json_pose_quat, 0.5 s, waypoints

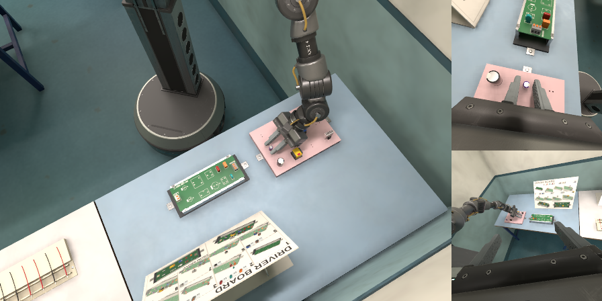R 333 48 613, 28 78 -56, 92 -39 -9, 110. L 390 608 42, 47 -49 -73, -73 -69 0, 26. Camera 787 626 1037, -33 -16 -93, -26 96 -7
{"right": {"position": [0.333, 0.048, 0.613], "rotation": [0.290, -0.749, -0.470, -0.367], "gripper": 0.110}, "left": {"position": [0.390, 0.608, 0.042], "rotation": [0.144, 0.855, -0.368, 0.336], "gripper": 0.026}}

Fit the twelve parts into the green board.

{"right": {"position": [0.333, 0.047, 0.613], "rotation": [0.290, -0.749, -0.469, -0.367]}, "left": {"gripper": 0.000}}
